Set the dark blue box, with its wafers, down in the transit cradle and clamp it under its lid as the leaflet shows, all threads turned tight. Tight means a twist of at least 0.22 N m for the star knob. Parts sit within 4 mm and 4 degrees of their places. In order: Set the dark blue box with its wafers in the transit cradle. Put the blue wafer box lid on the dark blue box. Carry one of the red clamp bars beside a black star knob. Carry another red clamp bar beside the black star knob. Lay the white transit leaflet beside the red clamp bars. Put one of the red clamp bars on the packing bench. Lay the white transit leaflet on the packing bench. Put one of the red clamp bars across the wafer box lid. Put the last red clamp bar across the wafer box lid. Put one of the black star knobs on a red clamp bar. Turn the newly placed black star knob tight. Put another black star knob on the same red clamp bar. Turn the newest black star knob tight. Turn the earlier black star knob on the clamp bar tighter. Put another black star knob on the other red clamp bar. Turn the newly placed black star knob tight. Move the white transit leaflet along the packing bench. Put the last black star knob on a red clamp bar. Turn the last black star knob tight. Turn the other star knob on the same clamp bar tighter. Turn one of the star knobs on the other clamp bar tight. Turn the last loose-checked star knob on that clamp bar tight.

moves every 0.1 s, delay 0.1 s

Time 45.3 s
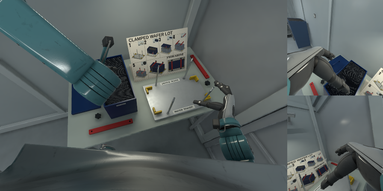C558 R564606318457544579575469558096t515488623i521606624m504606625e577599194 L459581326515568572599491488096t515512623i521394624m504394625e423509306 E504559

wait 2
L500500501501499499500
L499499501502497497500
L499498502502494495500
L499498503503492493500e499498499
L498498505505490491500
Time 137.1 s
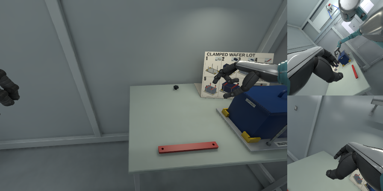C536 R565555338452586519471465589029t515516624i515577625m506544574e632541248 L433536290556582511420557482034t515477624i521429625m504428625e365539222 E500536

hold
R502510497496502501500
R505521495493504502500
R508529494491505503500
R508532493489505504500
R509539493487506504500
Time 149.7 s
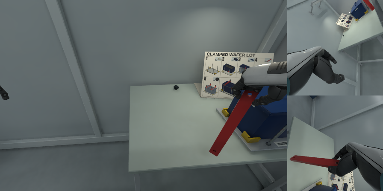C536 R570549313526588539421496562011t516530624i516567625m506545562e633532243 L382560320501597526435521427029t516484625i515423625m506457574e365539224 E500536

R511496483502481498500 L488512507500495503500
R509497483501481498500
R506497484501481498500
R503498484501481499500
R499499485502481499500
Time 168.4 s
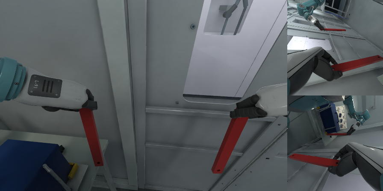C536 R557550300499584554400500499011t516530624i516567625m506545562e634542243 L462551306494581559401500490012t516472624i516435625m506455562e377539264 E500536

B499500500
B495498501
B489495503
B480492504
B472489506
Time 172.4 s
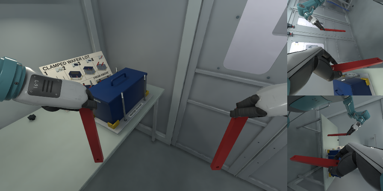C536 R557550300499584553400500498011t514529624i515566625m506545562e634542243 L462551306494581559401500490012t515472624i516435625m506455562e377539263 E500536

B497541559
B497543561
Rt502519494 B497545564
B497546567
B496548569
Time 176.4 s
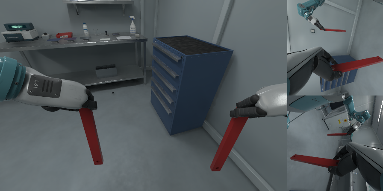C536 R557550300499585553400500499011t515529624i515566625m506545562e637542241 L462551306494581559401500490012t515472624i516435625m506455562e380539266 E500536

B499530543
B499527539
B499524535
B499521531
B499519527
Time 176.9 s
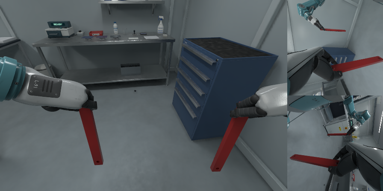C536 R557550300499585553400500499011t515529624i515566625m506545562e636542241 L462551306494581559401500490012t515472624i516435625m506455562e379539265 E500536

B499517523
B500514520
B500510516
B500508511
B500505507
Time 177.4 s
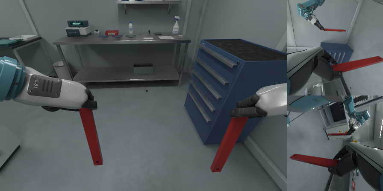C536 R557550300499584553400500499011t515529624i515566625m506545562e634542243 L462551306494581558401500490012t515472624i516435625m506455562e377539263 E500536

hold
hold
hold
hold
hold
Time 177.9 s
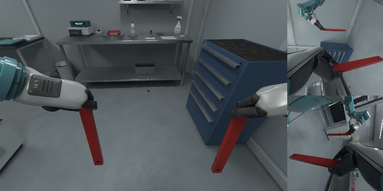C536 R557550300499584554400500499011t515529624i515566625m506545562e634542243 L462551306494581558401500490012t515472624i516435625m506455562e377539263 E500536

hold
B502501500
B506502499
B510503498
B513504498
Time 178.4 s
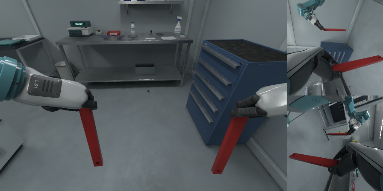C536 R557550300499584554400500499011t515529624i515566625m506545562e634542243 L462551306494581559401500490012t515472624i516435625m506455562e377539263 E500536

B516505498
B519506497
B522507496
B525508496
B528509496
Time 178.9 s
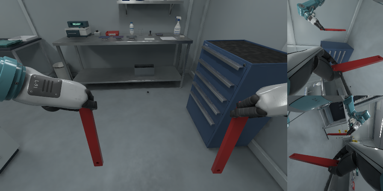C536 R557550300499584554400500499011t515529624i515566625m506545562e634542243 L462551306494581559401500490012t515472624i516435625m506455562e377539264 E500536

B532510495
B535511494
B537512494
B540512494
B543513493
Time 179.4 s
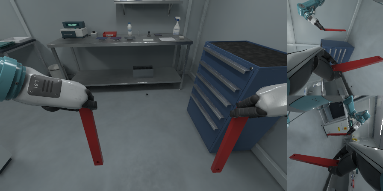C536 R557550300499584554400500499011t515529624i515566625m506545562e634542241 L462551306494581559401500490012t515472624i516435625m506455562e378539261 E500536

B546514493
B548515492
B551516492
B553517492
B555517491
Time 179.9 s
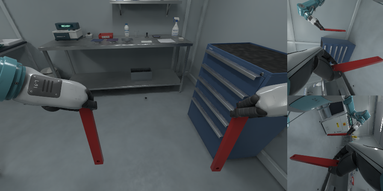C536 R557550300499584554400500499011t515529624i515566625m506545562e635542241 L462551306494581559401500490012t515472624i516435625m506455562e378539260 E500536

B557518491
B559518491
B561519490
B563519490
B565520490
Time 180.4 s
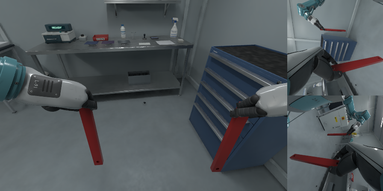C536 R557550300499584554400500499011t515529624i515566625m506545562e635542240 L462551306494581559401500490012t515472624i516435625m506455562e378539260 E500536

B566521489
B567521489
B568521489
B570521489
B571522489
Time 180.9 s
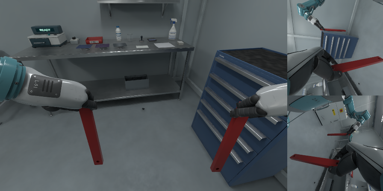C536 R557550300499584554400500499011t515529624i515566625m506545562e635542240 L462551306494581559401500490012t515472624i516435625m506455562e378539259 E500536

B571522489
B571522489
B572522489
B572522488
B572522488
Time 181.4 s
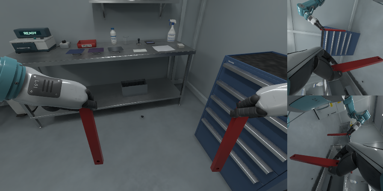C536 R557550300499584554400500499011t515529624i515566625m506545562e634542243 L462551306494581558401500490012t515472624i516435625m506455562e377539263 E500536

B572522489
B572522489
Rt503519494 B572522488
B571522488
B570522489
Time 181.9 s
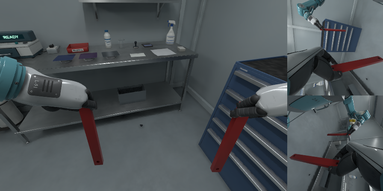C536 R557550300499584554400500499011t516529624i515566625m506545562e634542243 L462551306494581558401500490012t515472624i516435625m506455562e377539263 E500536

B569522489
B569521489
B568521490
B566521490
B564520490
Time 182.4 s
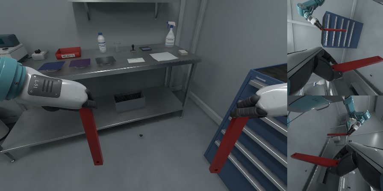C536 R557550300499584554400500499011t516529624i515566625m506545562e635542240 L462551306494581558401500490012t515472624i516435625m506455562e378539259 E500536

B563519490
Rt500520494i503481494 B561519490
B559519490
B558518491
B556517491
